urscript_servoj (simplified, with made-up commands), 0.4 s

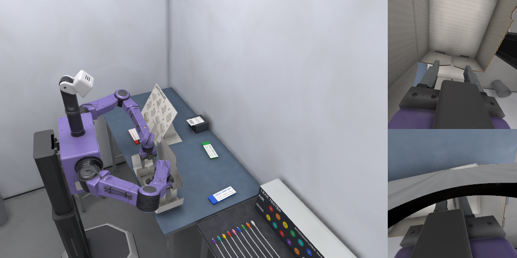R joints 97 50 62 118 -82 -77 88, 443 -170 879, 12 1 -99, 9 -100 0, 30. L joints 91 34 71 115 -72 -87 23, 400 74 886, 0 0 -100, -99 -10 0, 62. Torso joints 786. Base. Camera 113 -1267 2222, 31 73 -61, 93 -36 4
right: servoj([1.6937, 0.8668, 1.0864, 2.0610, -1.4320, -1.3388, 1.5291])
right: rq_move(175)
left: servoj([1.5842, 0.5960, 1.2442, 2.0033, -1.2504, -1.5183, 0.3982])
left: rq_move(88)
set_torso([0.786])
set_base([0.000, 0.000, 0.0000])

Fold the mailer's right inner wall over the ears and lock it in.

right: servoj([1.8360, 1.1655, 1.1005, 2.0615, -1.1579, -1.4351, 1.4709])
left: servoj([1.5783, 0.5940, 1.2382, 2.0054, -1.2619, -1.5132, 0.4055])
left: rq_move(87)
set_torso([0.785])
set_base([0.000, 0.000, 0.0004])
